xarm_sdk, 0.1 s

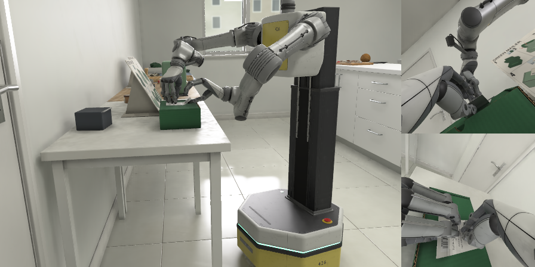R 626 15 895, 0 1 -100, 76 65 1, 0, tips 18 44 133, 25 54 135, 7 53 134, -11 55 131. L 567 31 911, 88 -23 -42, -41 10 -91, 24, tips 15 -27 135, 25 -67 135, 6 -66 135, -11 -67 131. Base. Camera 1018 1391 1096, -34 -91 -24, -94 35 -3
right.set_servo_cartesian([626.3, 15.2, 894.8, 179.5, -0.3, 130.6])
right.set_gripper_position(0)
right.move_thumb(17.6, 43.9, 132.6)
right.move_index(25.3, 54.3, 134.9)
right.move_middle(6.7, 53.5, 134.4)
right.move_ring(-11.4, 55.4, 131.3)
left.set_servo_cartesian([567.2, 30.7, 911.0, -115.1, -0.1, -104.5])
left.set_gripper_position(193)
left.move_thumb(14.6, -27.0, 135.5)
left.move_index(24.7, -67.0, 135.5)
left.move_middle(6.4, -66.5, 135.1)
left.move_ring(-10.9, -66.9, 131.5)
base.move(0.0, 0.0, 0.0)

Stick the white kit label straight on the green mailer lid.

right.set_servo_cartesian([626.2, 13.1, 888.5, 180.0, -0.1, 130.5])
right.move_thumb(18.2, 45.9, 132.0)
right.move_index(25.7, 54.7, 135.3)
right.move_middle(6.7, 53.7, 134.5)
right.move_ring(-11.4, 55.9, 131.4)
left.set_servo_cartesian([560.4, 33.5, 913.6, -115.0, -0.1, -104.4])
left.set_gripper_position(172)
left.move_thumb(15.1, -30.2, 134.5)
left.move_middle(6.3, -66.6, 135.1)
left.move_ring(-10.9, -67.1, 131.5)
base.move(-0.1, 0.1, 0.0)
